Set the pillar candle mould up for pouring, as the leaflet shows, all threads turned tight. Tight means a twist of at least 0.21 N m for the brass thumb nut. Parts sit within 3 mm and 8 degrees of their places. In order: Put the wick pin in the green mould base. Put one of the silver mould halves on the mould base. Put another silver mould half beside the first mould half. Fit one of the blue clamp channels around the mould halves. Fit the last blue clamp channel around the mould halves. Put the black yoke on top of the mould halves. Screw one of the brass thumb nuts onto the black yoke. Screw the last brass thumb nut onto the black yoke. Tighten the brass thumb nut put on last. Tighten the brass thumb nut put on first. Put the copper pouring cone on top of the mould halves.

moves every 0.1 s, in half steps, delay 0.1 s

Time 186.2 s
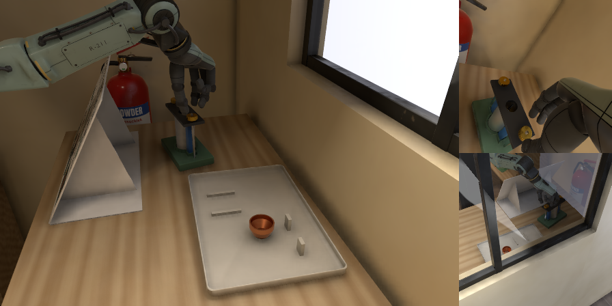C530 R478577451500600500538500593038t519528649i531585650m508585650r487548580e393537391

R502506501500428500500
R502500499500426500500
R500498500501430502500
R499498502501438502500
R500502500499448502500
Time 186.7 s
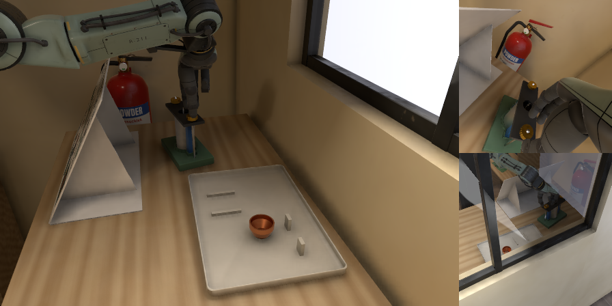C530 R479578451500600500472500596038t520528649i531585650m508585650r487548580e411521395

R500508500500464500500
R500514500500478500500
R498518499500484500500
R500516500500490500500
R500514500
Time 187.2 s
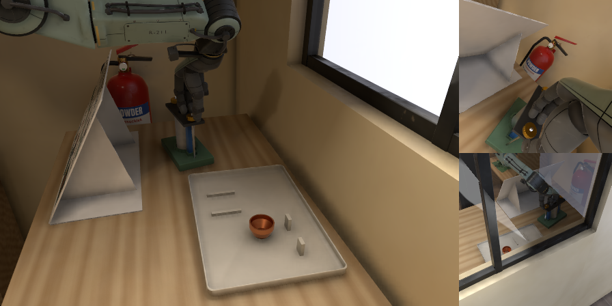C530 R479582451500600500451500587038t520528649i531585650m508585650r487548580e418512399

R500510500
R500506500
hold
Ri500499500
hold
Rt500503500i500496500m500497500
Rt500505500i500493500m500495500
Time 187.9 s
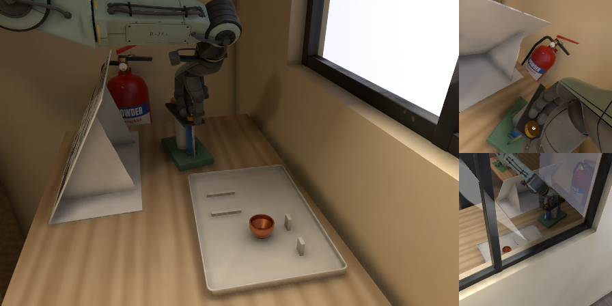C530 R479584451500600500451500587038t520528649i531585650m508584650r487548580e418511399

Rm500495500
Rt500504500i500493500m500495500
Rt500504500i500493500m500495500
R500500500498498499500t500504500i500493499m500495500
Rt500504500i500498499m500495500
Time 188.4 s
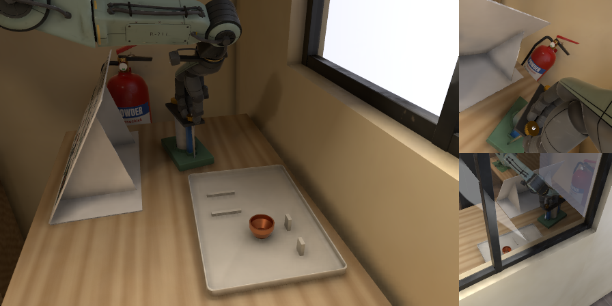C530 R479583451500600500451500587022t520534649i531576651m508576650r487548580e418511399

R500502500500500500500t500499500m500494500
Rt501511497i499492498m500495498r500500499
R501500498t502524492i498486496m499491495r500500496
Rt504535486i497481493m499485492
Rt503531488i497483494m499486493r500500496
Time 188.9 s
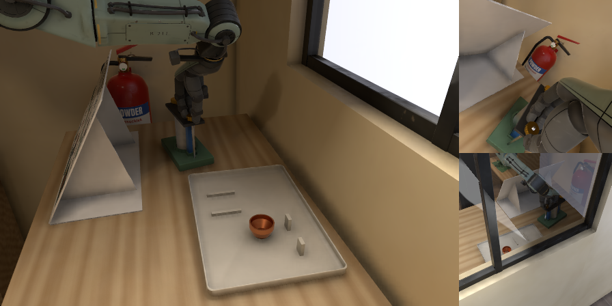C530 R478584451500600500451500587018t520536648i532574650m508573650r487548577e418511399

R500500500500506500500t502525492i497486495m499489495r500500497
R500500500500524500500r500500497
R500500500500538500500t503526491i497485495r500501497
R501500498500544500500t505530488i497483494m500486493r500501497
R501500498501554498500t508533487i496482494m500484493r500501497
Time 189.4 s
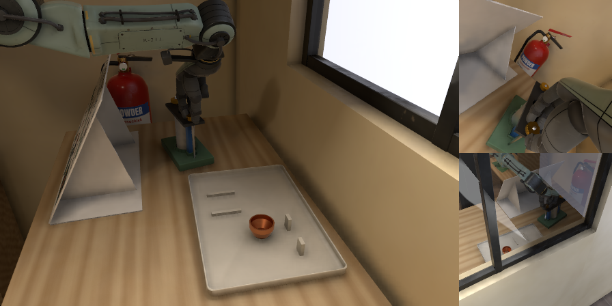C530 R478584451500600500469500595017t516537648i532572650m507574650r487549572e410521395

R500500500501552498500t509534486i496482493m499483492r500501497
R500500500500528500500t511534486r500501497
Rt514534486m499482491r500501498
hold
Rt516534486i495483493r500501499
